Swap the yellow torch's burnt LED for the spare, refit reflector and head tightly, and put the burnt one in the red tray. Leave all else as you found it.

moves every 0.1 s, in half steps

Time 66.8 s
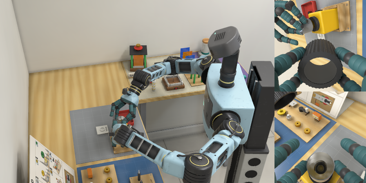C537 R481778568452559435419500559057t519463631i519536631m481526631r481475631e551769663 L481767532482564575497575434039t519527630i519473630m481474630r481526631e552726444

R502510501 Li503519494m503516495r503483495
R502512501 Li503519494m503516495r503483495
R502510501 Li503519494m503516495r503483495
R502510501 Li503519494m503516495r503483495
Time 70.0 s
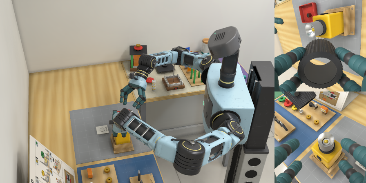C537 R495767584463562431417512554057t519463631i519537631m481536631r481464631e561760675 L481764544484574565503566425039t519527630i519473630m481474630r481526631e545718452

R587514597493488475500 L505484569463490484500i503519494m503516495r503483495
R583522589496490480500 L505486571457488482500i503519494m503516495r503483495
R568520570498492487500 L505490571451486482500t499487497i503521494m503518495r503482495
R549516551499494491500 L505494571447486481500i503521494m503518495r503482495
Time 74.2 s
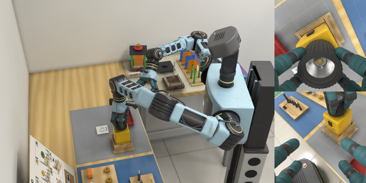C537 R511772602476564427416524549057t519463631i519537631m481536631r481464631e586743686 L482784570500600500460500409038t519527630i519473630m481474630r481525631e527713509

L505500497500638500500i502526491m503523492r503477493
L505500497500638500500i502526491m503523492r503477493
L505500497500638500500i502526491m503523492r503477493
L505500497500638500500i502526491m503523492r503477492
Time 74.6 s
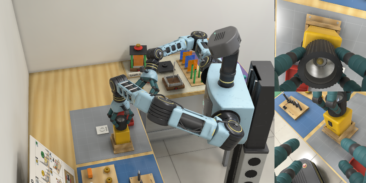C537 R511772602476564427416524549057t519463631i519537631m481536631r481464631e586743686 L482784570500600500409500459038t519527630i519473630m481475630r481526631e526717507

L503500497500638500500i502525491m503522492r503477492
L504500495500638500500i502525491m503522492r503477492e494512498
L503500497500636500500i502525491m503522492r503477492
L503500497500636500500i502526491m503522492r503477492
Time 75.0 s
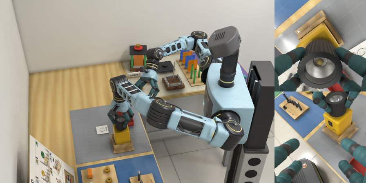C537 R511772602476564427416523549057t519463631i519537631m481536631r481464631e586743686 L482784570500600500413500549038t519527630i519473630m481474630r481525631e525719506

L501500496500636500500i502526491m503523492r503477493
L501500496500636500500i502526491m503523492r503477493
L501500496500638500500i502526491m503523492r503477493
L501500496500638500500t499484496i502525491m503522492r503478493
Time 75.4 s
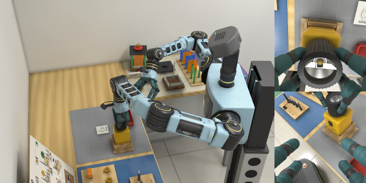C537 R511772602476564427416523549057t519463631i519537631m481536631r481464631e586743686 L483784570500600500478500597038t519527630i519473630m481474630r481525631e524722505

L501500496500638500500i502525491m503522492r503478493
L501500498500636500500i502525491m503522492r503478492
L501500498499636502500i502525491m503522492r503478492
L503500499500636500500i502525492m503522493r503478493
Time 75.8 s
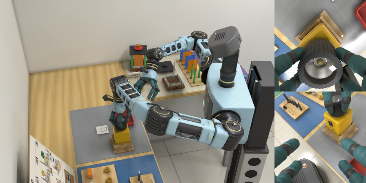C537 R511772601476564427416523549057t519463631i519537631m481536631r481464631e586743686 L482784569500600500557500582038t518527630i519473630m481474630r481525631e523725504

L503500499500636500500i502525491m503522492r503478493
L503500499500636500500i502525491m503522492r503478493e500504500
L503500499500638500500i502525491m503522492r503479493
L503500499500638500500i502525491m503522492r503479493
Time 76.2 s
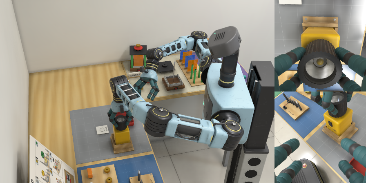C537 R511772601476564427416524549057t519463631i519537631m481536631r481464631e586743686 L482784569500600500599500513038t518527630i519473630m481474630r481525631e523726504

L503500499500638500500i502525491m503522492r503479493
L504500499500636500500i502525491m503522492r503479493
L504500499500616500500i502525491m503522492r503478493
L504500499500572500500i502525491m502522492r503478493
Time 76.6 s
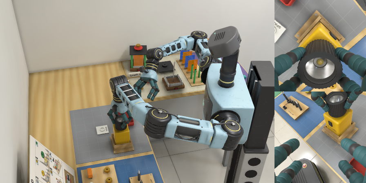C537 R511772601476564427416524549057t519463631i519537631m481536631r481464631e586743686 L482784569500600500578500438038t518527630i519473630m481474630r481525631e522728504

Li502525491m502522492r503478493
Li502525491m502522492r503478493
Li502525491m502522492r503478493
Li502525491m502522492r503478493
L503498499500500500500i502525491m502522492r503478493
Li502525491m502522492r503478493
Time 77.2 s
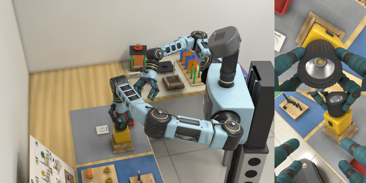C537 R511772601476564427416524549057t519463631i519537631m481536631r481464631e586743686 L482784569500600500569500427038t518527630i519473630m481474630r481525631e522728504

Li502525491m502522492r503478493
Li502525491m502522492r503478493
Li502525491m502522492r503478493
Li502525491m502522492r502478493
Li502525491m502522492r502478493
Li502525491m502522492r502478493
Lt500488497i502519494m502517495r502484495
Lt500496499i501507499m501506499r501494499
L504500499502498501500t500501500i500499500m500499500r500501500
L504500499502496501500t500503500i500497500m500497500r500503500
L504500499502488501500t500505500i500495500m500495500r500505500
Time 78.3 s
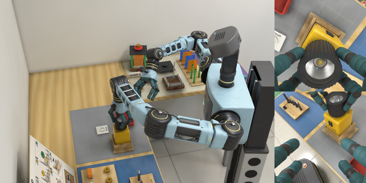C537 R511772601476564427416523549057t519463631i519537631m481536631r481464631e586743686 L482784569500600500570500428044t519529630i519470631m481471630r481528631e522728504

L504500499500448500500t500506500i500494500m500493500r500508500
L503500499500402500500i500496500m500493500r500508500
L503498499500368500500m500496500r500504500
L503498497500358500500
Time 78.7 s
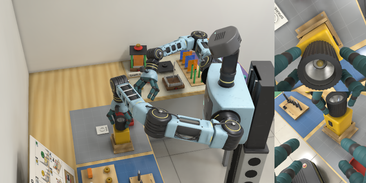C537 R511772602476564427416524549057t519463631i519537631m481536631r481464631e586743686 L482784570500600500598500478053t519535630i519466631m481465630r481535631e522728504

L503498497500356500500
L503500499500354500500t500500501m500500501
L503500499502354501500e503484505
L503498499501354503500
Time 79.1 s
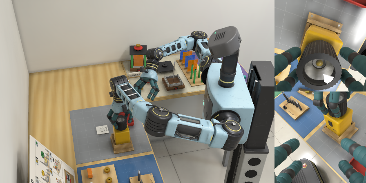C537 R511772602476564427416524549057t519463631i519537631m481536631r481464631e586743686 L483785570500600500579500561053t519535631i519466631m481465631r481535631e523726504

L503498497499354502500
L503498499500354500500
L503498499500354500500
L503498499500356500500
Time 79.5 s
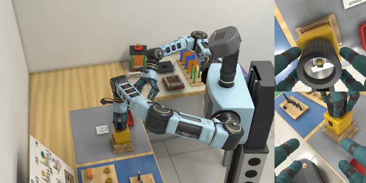C537 R511772602476564427416523549057t519463631i519537631m481536631r481464631e586743686 L483784570500600500513500599053t519535631i519466631m481465631r481535631e523724505

L503498497500356500500
L503498497500354500500
L503498497500354500500
L501500498500354500500
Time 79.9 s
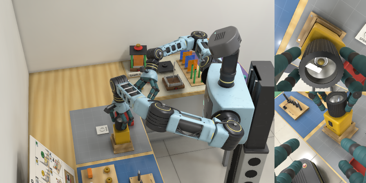C537 R511772602476564427416524549057t519463631i519537631m481536631r481464631e586743686 L483784570500600500424500565053t519535631i519466631m481465631r481535631e524722505

L501500498499356502500e507482511
L501500498500354500500
L503498497500354500500
L503498499500354500500
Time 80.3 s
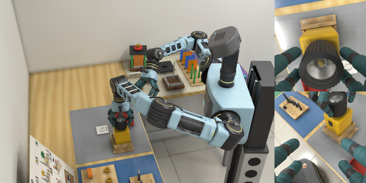C537 R511772602476564427416524549057t519463631i519537631m481536631r481464631e586743686 L483785570500600500402500482053t519535631i519466631m481465631r481535631e525718506

L503498497500356500500
L503498499500364500500
L503498499500404500500
L501498496500450500500
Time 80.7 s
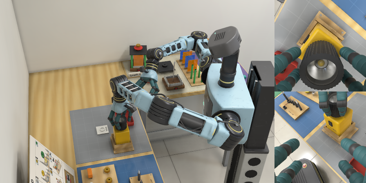C537 R511772602476564427416524549057t519463631i519537631m481536631r481464631e586743686 L483784570500600500438500421053t519535631i519466631m481465631r481535631e526716508

hold
hold
L503500499
Lt500495500i500505501m500505500r500495500
hold
